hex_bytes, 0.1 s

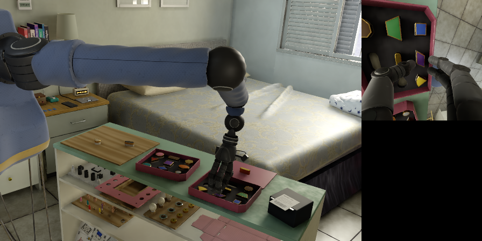R 189 734 1251, -16 97 -21, -57 -26 -78, 29, tips 0 -27 177, 15 25 178, -15 25 178. Base. Camera 798, 2 35 94, 100 -5 0

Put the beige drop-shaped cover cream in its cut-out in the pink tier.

80580B7DD800800800D01800800800800800800800800800800800800
